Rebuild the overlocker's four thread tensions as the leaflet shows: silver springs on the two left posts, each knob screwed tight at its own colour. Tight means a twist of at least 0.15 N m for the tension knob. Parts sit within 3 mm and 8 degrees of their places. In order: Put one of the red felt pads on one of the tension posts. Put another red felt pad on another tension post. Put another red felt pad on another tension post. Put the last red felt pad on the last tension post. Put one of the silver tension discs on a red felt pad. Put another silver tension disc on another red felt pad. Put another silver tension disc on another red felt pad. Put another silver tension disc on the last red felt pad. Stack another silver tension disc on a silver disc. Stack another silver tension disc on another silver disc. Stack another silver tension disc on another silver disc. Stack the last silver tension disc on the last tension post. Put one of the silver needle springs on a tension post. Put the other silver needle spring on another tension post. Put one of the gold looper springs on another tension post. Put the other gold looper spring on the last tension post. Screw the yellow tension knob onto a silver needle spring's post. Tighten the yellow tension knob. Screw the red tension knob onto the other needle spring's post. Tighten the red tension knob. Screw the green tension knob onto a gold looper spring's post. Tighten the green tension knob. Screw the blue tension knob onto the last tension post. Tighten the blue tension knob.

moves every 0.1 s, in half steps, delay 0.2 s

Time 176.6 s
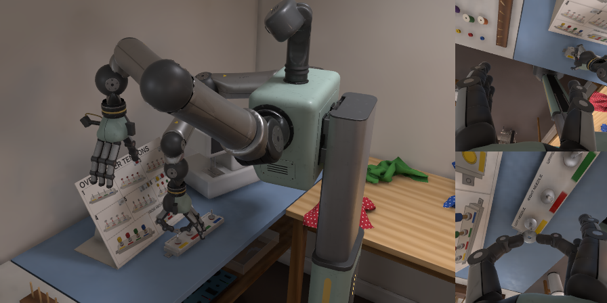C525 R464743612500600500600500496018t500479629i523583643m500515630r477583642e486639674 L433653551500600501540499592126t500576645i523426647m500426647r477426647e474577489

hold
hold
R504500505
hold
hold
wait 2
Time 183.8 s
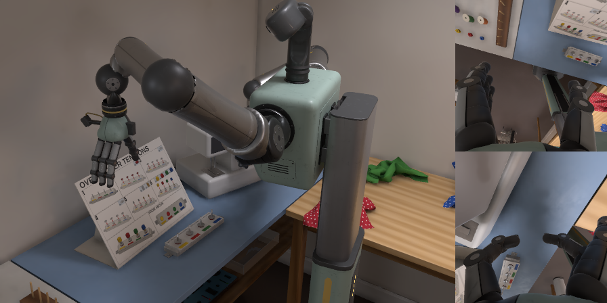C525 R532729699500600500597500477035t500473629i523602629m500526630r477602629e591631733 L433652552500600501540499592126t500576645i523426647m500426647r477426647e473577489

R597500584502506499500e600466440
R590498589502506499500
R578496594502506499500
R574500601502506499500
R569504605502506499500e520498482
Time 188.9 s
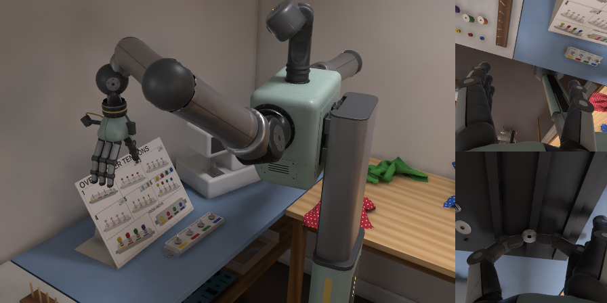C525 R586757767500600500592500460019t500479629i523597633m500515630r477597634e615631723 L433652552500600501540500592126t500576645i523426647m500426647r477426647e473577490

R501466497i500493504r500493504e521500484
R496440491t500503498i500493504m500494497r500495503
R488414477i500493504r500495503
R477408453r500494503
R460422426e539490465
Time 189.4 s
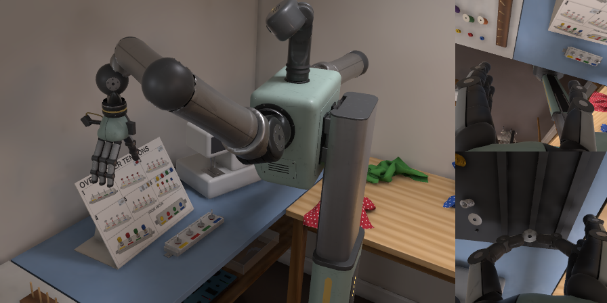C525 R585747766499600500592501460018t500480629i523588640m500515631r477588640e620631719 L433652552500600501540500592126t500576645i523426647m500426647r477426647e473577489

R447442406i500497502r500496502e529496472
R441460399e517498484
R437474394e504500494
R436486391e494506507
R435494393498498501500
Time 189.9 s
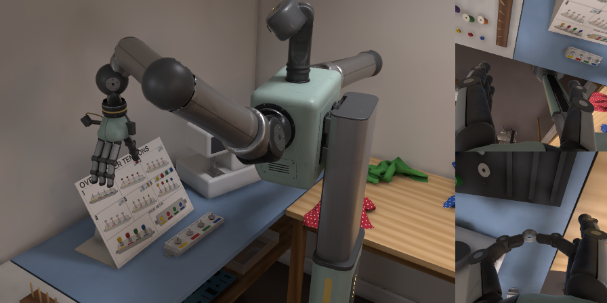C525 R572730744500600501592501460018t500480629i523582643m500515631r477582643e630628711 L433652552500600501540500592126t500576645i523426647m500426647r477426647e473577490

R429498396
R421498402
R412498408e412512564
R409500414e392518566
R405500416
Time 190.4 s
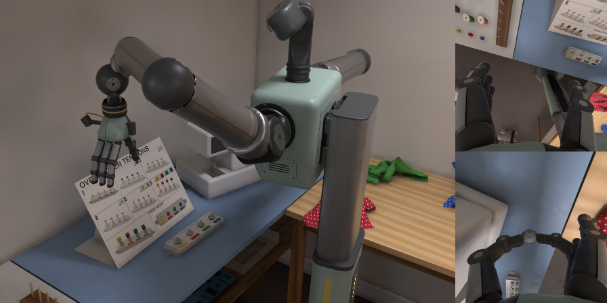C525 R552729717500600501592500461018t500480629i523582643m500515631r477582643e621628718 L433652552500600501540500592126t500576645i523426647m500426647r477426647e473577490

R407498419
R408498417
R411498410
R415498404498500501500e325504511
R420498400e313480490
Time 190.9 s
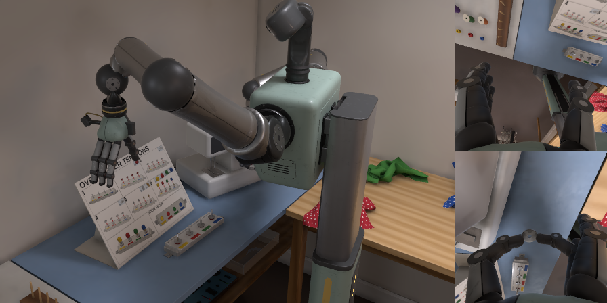C525 R526729694500600501592500461018t500480629i523582643m500515631r477582643e585633734 L433652552500600501540500592126t500576645i523426647m500426647r477426647e473577489

R424496400e318474470
R425498398e323470453
R428502399e340480436
R428506399e359496425
R430512398498498501500e378508419
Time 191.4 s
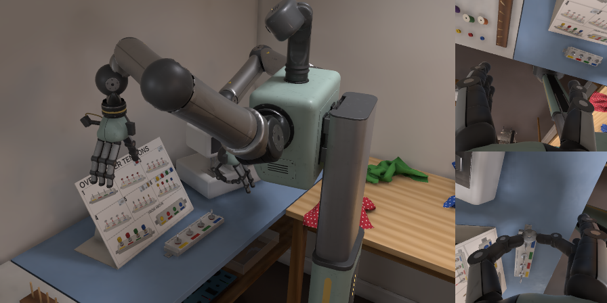C525 R505729667500600501592500461018t500480629i523582643m500515631r477582643e536629730 L433653552500600501540500592126t500576645i523426647m500426647r477426647e473577489

R430518398e385498405
R430522402e402500404
R431522406
R440522415
R451524430
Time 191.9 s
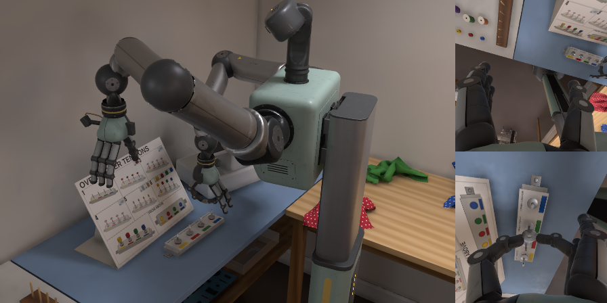C525 R484734639500600501592500462018t500480629i523582643m500515631r477582643e502629705 L433653551500600501540499592126t500576645i523426647m500426647r477426647e474577489

R464528448
R476528467
R492524486
R499516498
R503506501
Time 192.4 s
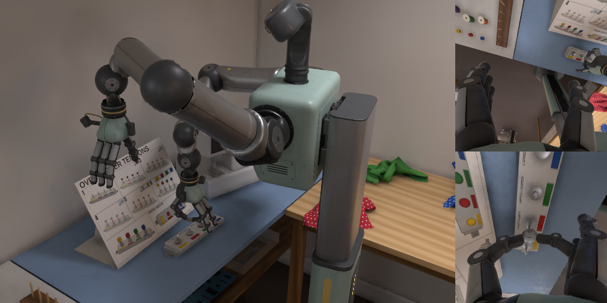C525 R473741624500600500592500462018t500480629i523582643m500515631r477582643e491636687 L433653551500600501540499592126t500576645i523426647m500426647r477426647e474577489

hold
hold
hold
hold
hold
R504500505
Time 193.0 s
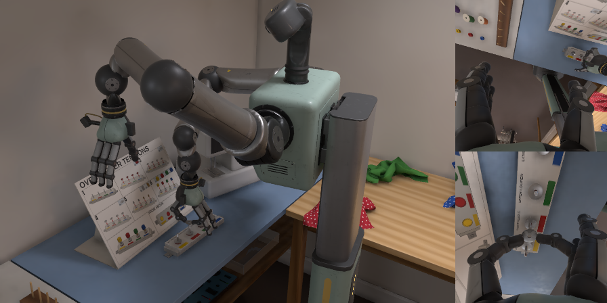C525 R473743624500600500592500462018t500480629i523582643m500515631r477582643e491637687 L433653551500600501540499592126t500576645i523426647m500426647r477426647e474577489

hold
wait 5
R503500501
R503504501
R502506499
R502506499
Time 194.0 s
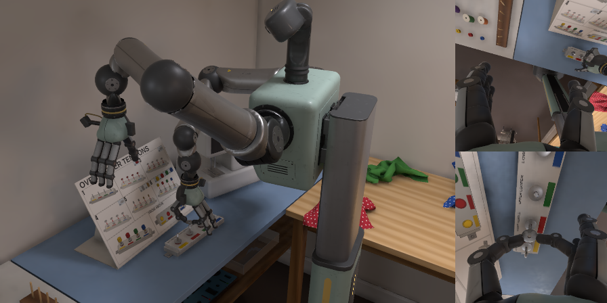C525 R473743624500600500592500462018t500480629i523582643m500515631r477582643e491638687 L433653551500600501540499592126t500576645i523426647m500426647r477426647e474577489

R503506501
R503504501
R503504501500500500500
R503504501
R503506501
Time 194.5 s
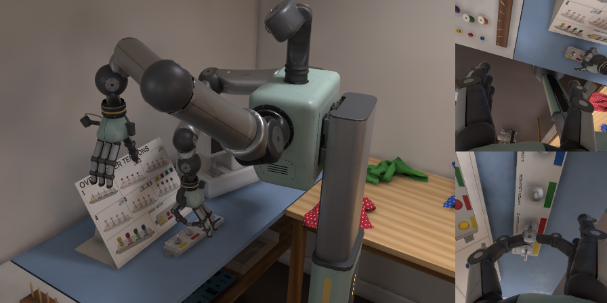C525 R473745624500600500592500462018t500480629i523582643m500515631r477582643e491639687 L433653551500600501540499592126t500576645i523426647m500426647r477426647e474577489

R503506501
R503508501
R503508501
R503508501
R503508501
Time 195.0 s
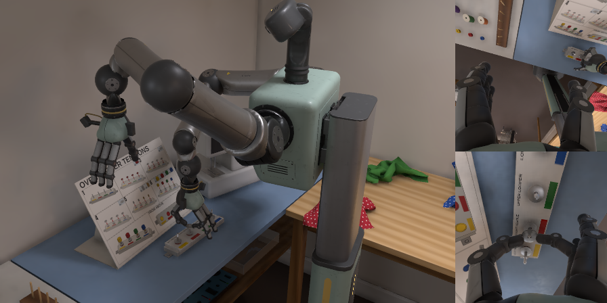C525 R473747624500600500592500462018t500480629i523582643m500515631r477582643e491640686 L433653551500600501540499592126t500576645i523426647m500426647r477426647e474577489

R503508501
R503508501
R503508501
R503508501
R503508501
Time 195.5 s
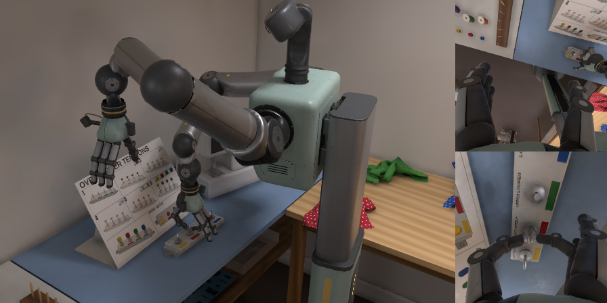C525 R473750624500600500592500462018t500480629i523582643m500515631r477582643e491642686 L433653551500600501540499592126t500576645i523426647m500426647r477426647e474577489

R503508501
R503508501e498500495
hold
R503502501
R503500501
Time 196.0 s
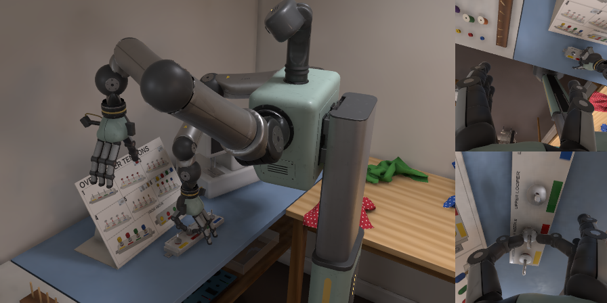C525 R473753624500600500592500462018t500480629i523582643m500515631r477582643e491643685 L433653551500600501540499592126t500576645i523426647m500426647r477426647e474577489

hold
hold
Rt500502500m500495498
Rt500501500m500498499
Rt500499500m500501500
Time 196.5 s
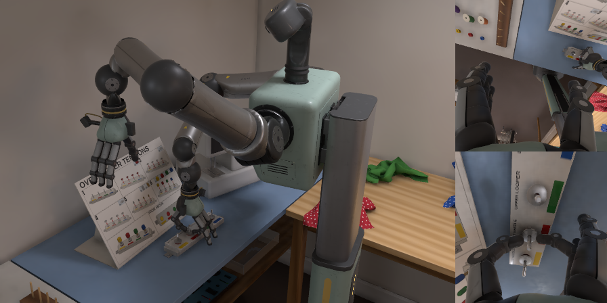C525 R473753624500600500592500462018t500480629i523582643m500515630r477582643e491643685 L433653551500600501540499592126t500576645i523426647m500426647r477426647e474577489

hold
Rt500498500m500502500
Rm500502500
Rt500496500i500508496m500505500r500508496
Rt500494500i500513492m500508500r500513492
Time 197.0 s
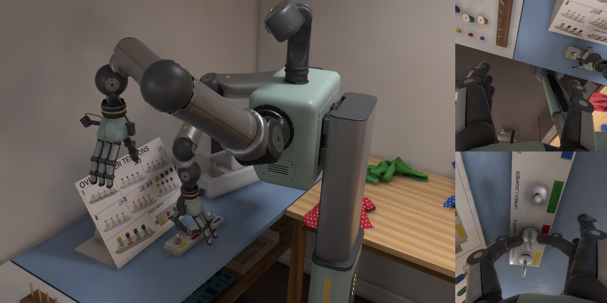C525 R473753624500600500592500462021t500478629i523582643m500517630r477582643e491643685 L433653551500600501540499592126t500576645i523426647m500426647r477426647e474577489

Ri500515490m500508500r500514491
Rt500497500i500510492r500512491
Ri500508493r500509493
Ri500507494r500506495
R503498501i500507494
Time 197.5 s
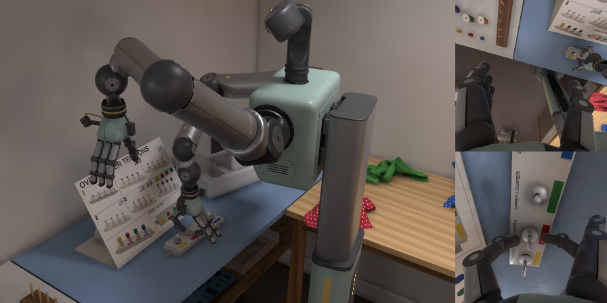C525 R473753624500600500592500462034t500473629i523596634m500525631r477599632e491643685 L433653551500600501540499592126t500576645i523426647m500426647r477426647e474577489

hold
R503494501i500503497r500501499
R503478501
R504458505
R515434519500496500500
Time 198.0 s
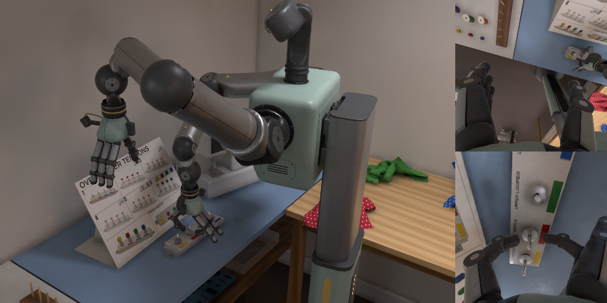C525 R474752624500600500592500462035t500473629i523602629m500525631r477602629e491643685 L433653551500600501540499592126t500576645i523426647m500426647r477426647e474577489

R531418539500494500500
R550432567500492500500
R567456590500488500500
R575472598500488500500e572466591
R575476598502488499500
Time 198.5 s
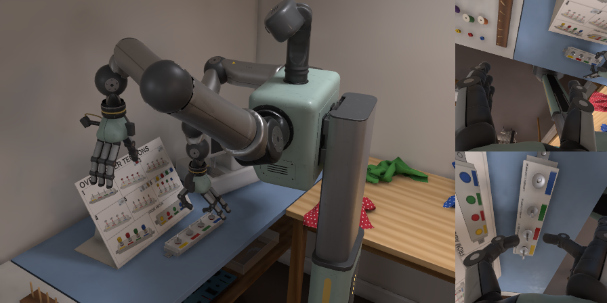C525 R481735635499600500594501467035t500473629i523603629m500525631r477602629e496632696 L433653551500600501540499592126t500576645i523426647m500426647r477426647e474577489

R573478599502488499500
R574480601499488498500
R576488602499488498500
R576496600502488499500e633490567
R576498602502488499500
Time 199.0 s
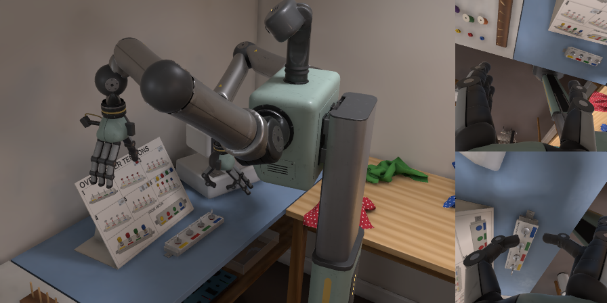C525 R501729663500600500598500478035t500473629i523603629m500525631r477602629e521625722 L433653551500600501540499592126t500576645i523426647m500426647r477426647e474578489

R576498602502488499500
R581500597502488499500
R583500592500488500500
R590500589500488500500
R594500583502488499500
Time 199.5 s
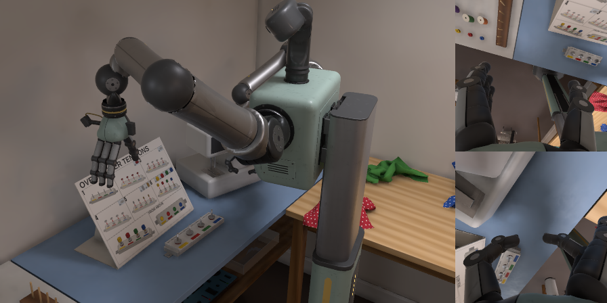C525 R522729690500600500599500490035t500473629i523603629m500525631r477602629e565626736 L433653552500600501540499592126t500576645i523426647m500426647r477426647e473577489

R596500577502488499500e656528447
R596498577502488499500e636508437
R597498584502488499500e614482436
R591498586502488499500e585466444
R580498595502488499500e558464454
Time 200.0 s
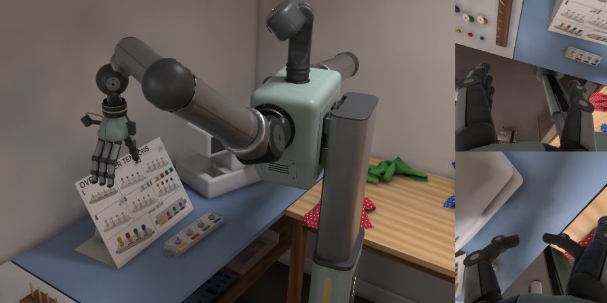C525 R548729713500600499600500501035t500473629i523603629m500525631r477602629e612633724 L433652552500600501540499592126t500576645i523426647m500426647r477426647e473577489

R564498603502488499500e534478474
R546500613502488499500e508492494
R526500620502488499500e481502515
R507502622502488499500e462506532
R495506621502488499500e446510542
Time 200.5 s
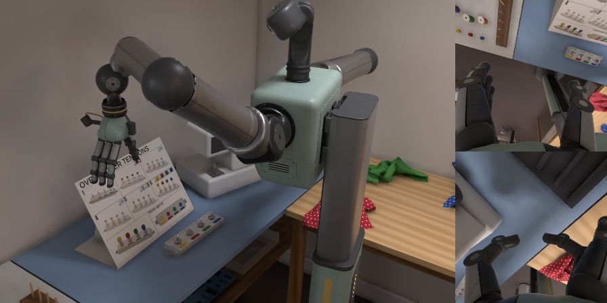C525 R565729742500600500599500512035t500473629i523603629m500525631r477602629e626626714 L433652552500600501540499592126t500576645i523426647m500426647r477426647e473577489

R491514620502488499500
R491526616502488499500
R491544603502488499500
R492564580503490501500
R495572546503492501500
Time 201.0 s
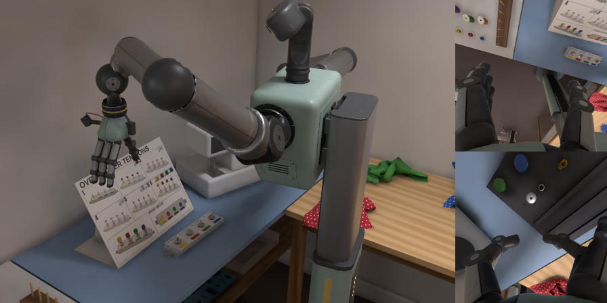C525 R564734775500600499597500524035t500473629i523603629m500525631r477602629e610629725 L433652552500600501540499592126t500576645i523426647m500426647r477426647e473577489

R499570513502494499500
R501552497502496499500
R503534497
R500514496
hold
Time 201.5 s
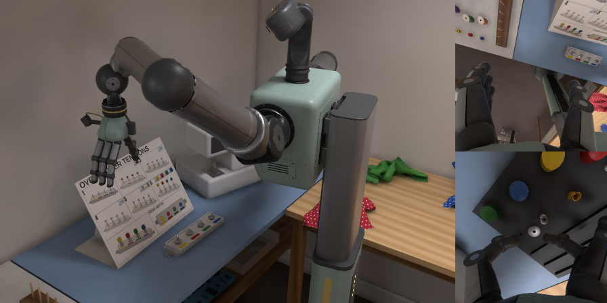C525 R563751784500600499595500530035t500473629i523603629m500525631r477602629e595635732 L433652552500600501540499592126t500576645i523426647m500426647r477426647e473577489

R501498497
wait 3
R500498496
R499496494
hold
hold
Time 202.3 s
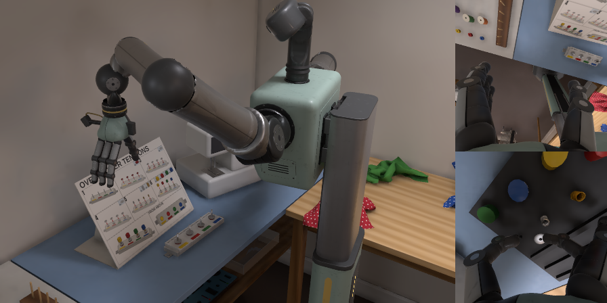C525 R563753783500600500595500530035t500473629i523603629m500525631r477602629e594635732 L433652552500600501540500592126t500576645i523426647m500426647r477426647e473577489

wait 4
R501480497t500497500m500504500
R501460497500504500500t500493501m500507501
R502450499500528500500t500490505m500510505
R502448499500556500500t500488510m500511510
R504450500500578500500t500489512m500510512
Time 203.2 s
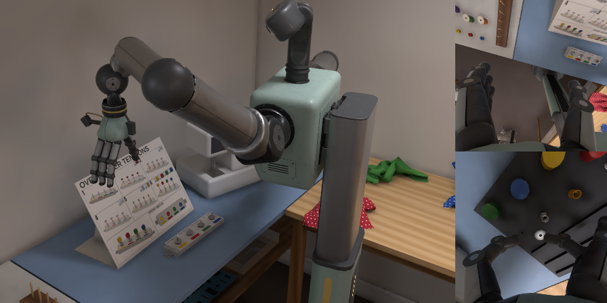C525 R562749783500600500596500529040t500471629i523603629m500528631r477602629e596634731 L433652552500600501540500592126t500576645i523426647m500426647r477426647e473577489

R509456500500592500500t500489512m500510511
R514460502500596500500t500489507m500511506
R520462504500598500500t500489503m500511503
R524464505500598500500t500489501m500511501
R527466506500598500500t500488500m500511501e513500494
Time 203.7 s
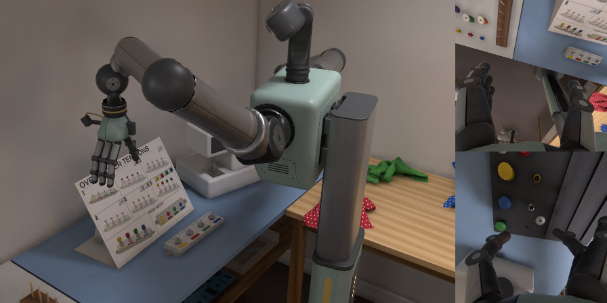C525 R564736784500600500590500456075t500454644i523603629m500546646r477602629e602631729 L433652552500600501540500592126t500576645i523426647m500426647r477426647e473577489

R527466507500598500500t500488500m500512500e513502494
R527468507501598502500t500490500m500512500e513502494
R530468508500598500500t500492500e509500496
R529468507498598501500t500494500e507500497
R529468507500596500500
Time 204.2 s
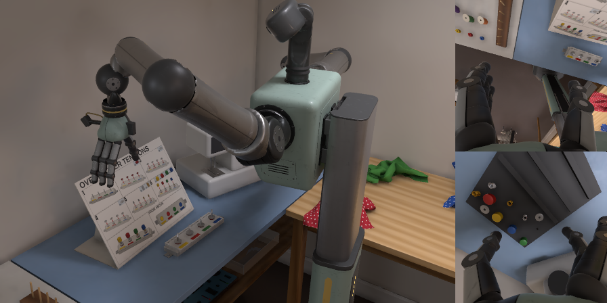C525 R572726787500600500509500400112t500435645i523603629m500565647r477602629e607630727 L433652552500600501540500592126t500576645i523426647m500426647r477426647e473577489

R530466508500588500500
R527470506500554500500
R520476504500520500500
R512486501e500492500
R504494498500500500500
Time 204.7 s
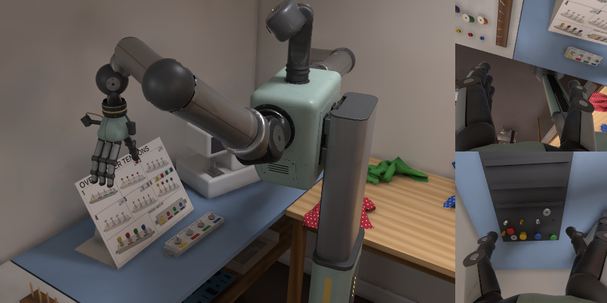C525 R579719789500600500443500418119t500431645i523603629m500568647r477602629e609630726 L433652552500600501540499592126t500576645i523426647m500426647r477426647e473577489

hold
hold
R501498497
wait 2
R498506495t500504500m500497500
R494516492500502500500t500507500m500493500
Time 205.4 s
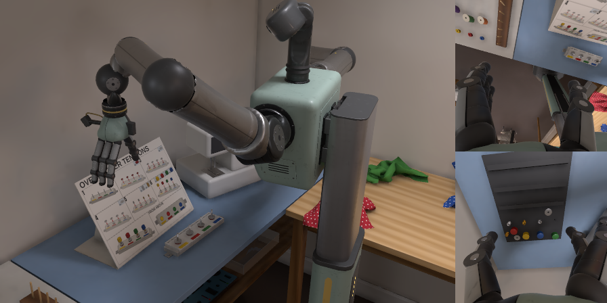C525 R580718789500600500442500419120t500431645i523603629m500568647r477602629e609629726 L433652552500600501540500592126t500576645i523426647m500426647r477426647e473577489

R491520491t500510500m500490500
R491520491500504500500t500510500m500490500
R492520488m500489500
R491518489501504502500t500506500m500489500
R493520490501504502500t500505500m500489500
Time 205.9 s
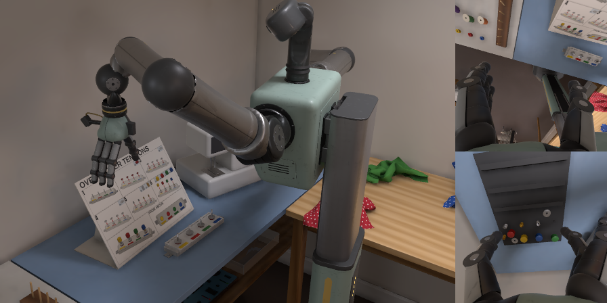C525 R578723788501600499440500420098t500441646i523603629m500557647r477602629e609629726 L433652552500600501540499592126t500576645i523426647m500426647r477426647e473577489

R493520490500506500500t500506499m500489495
R491520491t500507499m500488490
R491520491500504500500t500508500m500489487
R491520491t500509496m500490488
R493520490502504499500t500509494m500490493
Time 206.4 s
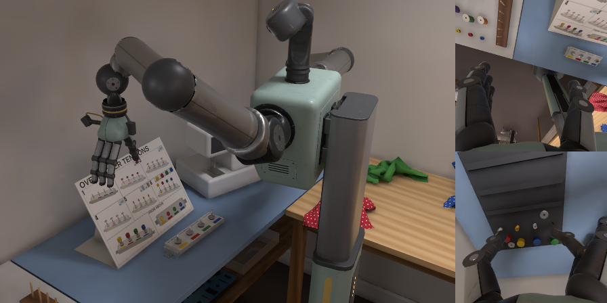C525 R575730786500600499436500423069t500450645i523603629m500536638r477602629e608630727 L433652552500600501540499592126t500576645i523426647m500426647r477426647e473577489

R493518490503504501500t500509491m500496497
R492518488501504502500t500509488m500497499
R493520490500506500500t500509489m500497500
R491520491t500509492
R491520491500504500500t500507497m500499500
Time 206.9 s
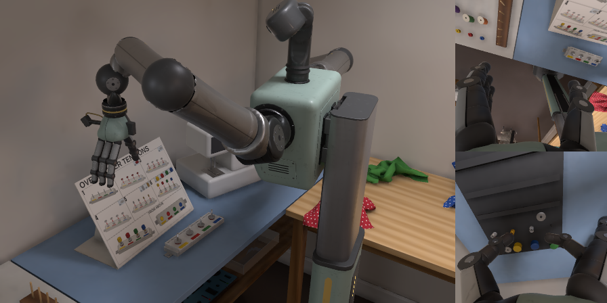C525 R573735783500600500433500425047t500464635i523603629m500528631r477602629e608630727 L433652552500600501540500592126t500576645i523426647m500426647r477426647e473577489

R491520491500504500500t500497504i500498502m500496498r500498502
R493520490500504500500t500495503i500500501m500499500r500501500
R492520488501504502500t500498500
R491520489501504502500t500503497
R491518491500504500500
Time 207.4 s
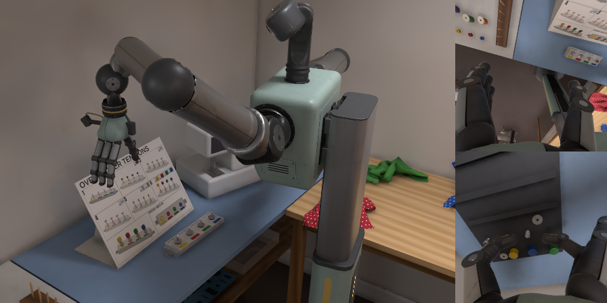C525 R571742781501600500430500428040t500467632i523603629m500525630r477603629e605631728 L433652552500600501540500592126t500576645i523426647m500426647r477426647e473577489

R494520492500504500500t500503499i500501499
R496522491500504500500t500504500r500501499
R494520492500504500500
R495520494
R498520495i500502498
